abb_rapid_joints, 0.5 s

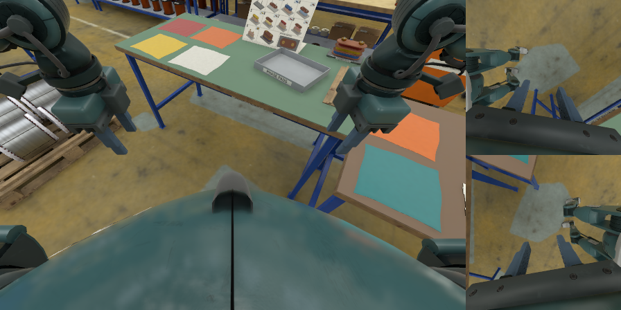R joints 99 61 -85 129 -78 97 -21, 341 -219 1140, 0 0 -100, -100 -1 0, 50. L joints 115 61 -102 129 -75 91 -22, 339 221 1143, 0 1 -100, 100 1 0, 50. Torso joints 503. Base. Head 0 55. Camera 102 0 1420, 57 0 -82, 0 -100 0
T_ROB_R: MoveAbsJ [98.9,60.9,-84.6,129.1,-78.5,97.2,-21.2], vmax, fine, tool0;
T_ROB_R: g_MoveTo 49.8;
T_ROB_L: MoveAbsJ [114.5,60.7,-101.5,129.4,-74.9,90.5,-21.7], vmax, fine, tool0;
T_ROB_L: g_MoveTo 50.3;
Set_torso [502.8];
Set_base [0.0,0.0,0.0];
Set_head [-0.1,55.1];

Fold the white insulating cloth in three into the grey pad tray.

T_ROB_R: MoveAbsJ [99.0,61.0,-84.6,129.3,-78.4,97.2,-21.2], vmax, fine, tool0;
T_ROB_L: MoveAbsJ [114.6,60.7,-101.5,129.6,-74.9,90.5,-21.6], vmax, fine, tool0;
Set_base [89.5,52.5,-4.8];
Set_head [0.0,55.1];
